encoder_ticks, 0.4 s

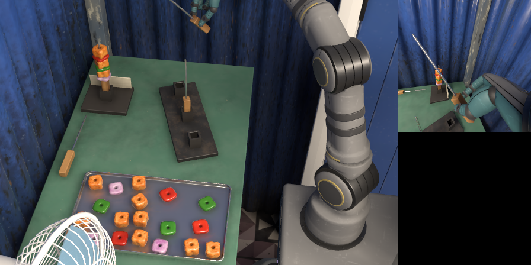R joints 39 11 -24 79 49 69 -19, 415 -310 1033, 36 44 -82, 78 -63 0, 5, tips 12 26 104, 14 49 106, 5 38 53. Torso joints 369. Base. Camera 260 753 1814, 10 -67 -74, -99 -14 0
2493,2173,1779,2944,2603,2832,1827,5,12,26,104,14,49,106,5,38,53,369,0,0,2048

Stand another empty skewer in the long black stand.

2476,2153,1806,3085,2766,2659,1870,0,15,51,94,18,23,93,5,38,53,369,0,0,2048
